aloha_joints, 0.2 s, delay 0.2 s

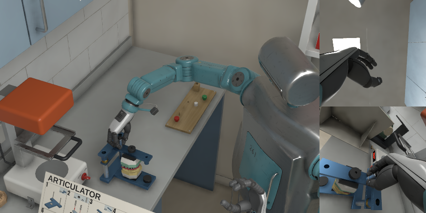R joints 41 69 -32 111 67 -66 16, 483 -357 1061, 0 0 -100, 96 28 0, 7, tips 13 35 124, 24 57 125, 7 58 125. L joints 0 8 -1 138 6 25 -5, 384 216 1344, 85 -7 52, 53 9 -84, 36, tips 15 -21 124, 24 -72 126, 6 -72 125. Torso joints 387. Base. Camera 841 831 2207, -31 -72 -62, -92 40 0
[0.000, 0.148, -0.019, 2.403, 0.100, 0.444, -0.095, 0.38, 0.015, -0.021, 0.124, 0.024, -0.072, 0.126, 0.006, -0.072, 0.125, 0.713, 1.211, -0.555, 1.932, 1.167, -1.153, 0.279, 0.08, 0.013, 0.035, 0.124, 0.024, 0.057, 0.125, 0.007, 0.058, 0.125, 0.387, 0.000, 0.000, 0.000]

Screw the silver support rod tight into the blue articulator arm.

[0.000, 0.147, -0.020, 2.404, 0.100, 0.442, -0.095, 0.38, 0.015, -0.021, 0.124, 0.024, -0.072, 0.126, 0.006, -0.072, 0.125, 0.722, 1.207, -0.556, 1.923, 1.182, -1.161, 0.252, 0.14, 0.013, 0.032, 0.124, 0.025, 0.060, 0.125, 0.007, 0.062, 0.125, 0.387, 0.000, 0.000, 0.000]
